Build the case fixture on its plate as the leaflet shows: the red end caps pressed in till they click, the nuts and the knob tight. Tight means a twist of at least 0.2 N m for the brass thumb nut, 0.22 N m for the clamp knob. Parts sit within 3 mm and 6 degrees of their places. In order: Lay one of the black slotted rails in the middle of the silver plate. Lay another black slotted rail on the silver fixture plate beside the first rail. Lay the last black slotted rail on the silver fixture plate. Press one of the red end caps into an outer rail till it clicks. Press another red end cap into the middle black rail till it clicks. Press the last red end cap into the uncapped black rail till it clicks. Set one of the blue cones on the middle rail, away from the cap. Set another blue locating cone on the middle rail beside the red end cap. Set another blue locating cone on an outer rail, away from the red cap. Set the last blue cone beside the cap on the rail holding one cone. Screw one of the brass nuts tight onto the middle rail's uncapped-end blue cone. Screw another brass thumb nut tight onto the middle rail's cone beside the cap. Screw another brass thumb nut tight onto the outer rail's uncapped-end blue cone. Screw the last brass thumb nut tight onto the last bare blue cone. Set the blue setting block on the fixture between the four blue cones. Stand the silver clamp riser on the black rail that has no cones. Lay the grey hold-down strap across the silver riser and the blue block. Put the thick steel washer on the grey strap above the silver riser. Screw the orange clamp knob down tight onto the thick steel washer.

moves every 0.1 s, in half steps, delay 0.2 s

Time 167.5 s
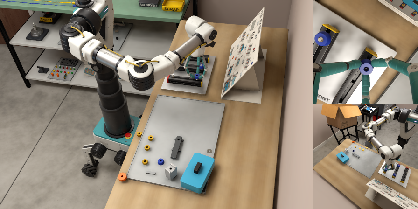C546 R522826600500600499475499403021t500484699i515509699m485509699e462759535

R499512503
R499512503
R499512503
R499512503
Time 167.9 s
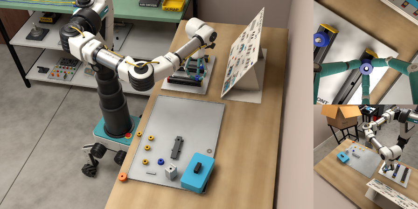C546 R522828600500600499475499403021t500484699i515508699m485508699e462761535

R499512503
R499512503
R499508503
R499498503
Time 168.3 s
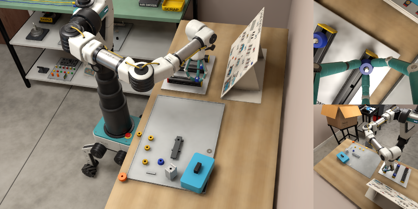C546 R522831600500600499475499403021t500484699i515508699m485508699e462762535

hold
hold
R499498503
hold
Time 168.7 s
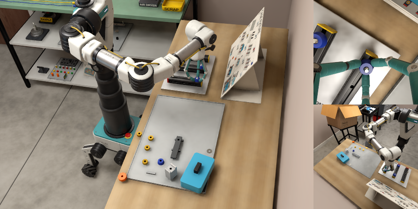C546 R522831600500600499475499403021t500484699i515508699m485509699e462762535

Ri480488492
Rt500508498i490494497m510494497
Rt500499500i500499500m500500501
Ri501500500m499500500
Rt500498500i501500500m499501500
Ri501501499m499501499
Rt500498500i502501500m498501500
Rt500492500i508504500m493504500
Rt500491500i507504500
Ri505503500
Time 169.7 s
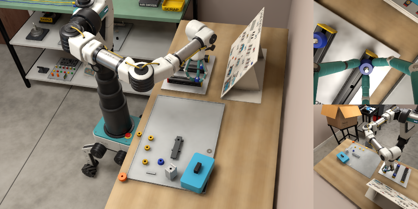C546 R522831600500600499475499403027t500481699i518510699m483510699e462762535

hold
hold
hold
R499488503
R499472503
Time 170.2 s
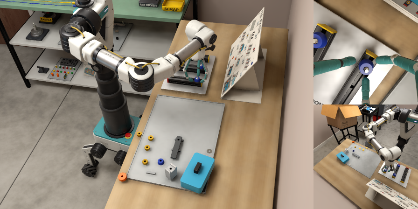C546 R522831600500600499475499403043t500472699i524514699m476514700e462762535

R495454491
R486444471500498500500
R473450442500496500500
R461468414501496502500
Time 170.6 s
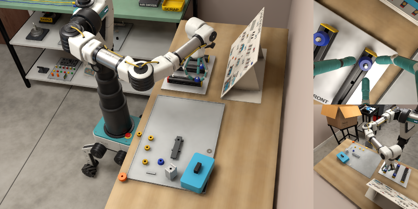C546 R522826599500600499475499403043t500472699i524514699m476514700e462760535

R455486395501494502500
R451496386
R450498386498494501500
R450496386498494501500
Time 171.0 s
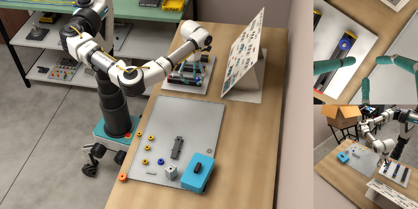C546 R515821584500600500478500403043t500472699i524514699m476514700e453757524

R450496388498494501500
R452498386500494500500
R452498386500494500500
R452498386500494500500
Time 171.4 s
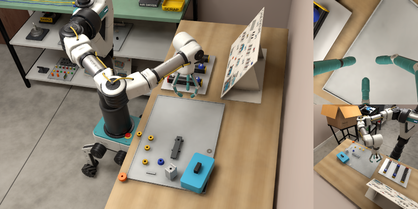C546 R507821563500600500481500402043t500472699i524514699m476514700e438757512

R450498388498494501500
R450498388
R452498386498494501500
R452496386
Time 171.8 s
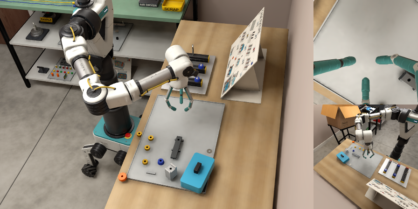C546 R498821542500600500485500401043t500472699i524514699m476514700e421756503

R452496386500494500500
R450496386500494500500
R450496386500494500500
R450498386498494501500
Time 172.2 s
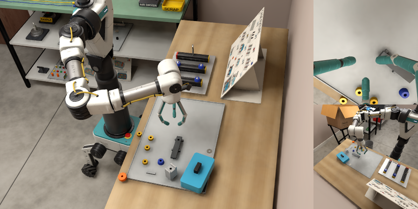C546 R490821522500600500488500401043t500472699i524514699m476514700e406755498

R452498387498494501500
R452500387498494501500e447486495
R455512395500496500500e454490497
R461534412500496500500e461500499
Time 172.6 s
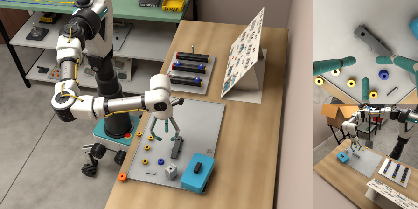C546 R481821501500600500492500400043t500472699i524514699m476514700e394754496

R472550438e475514500
R484552465
R493536487
hold
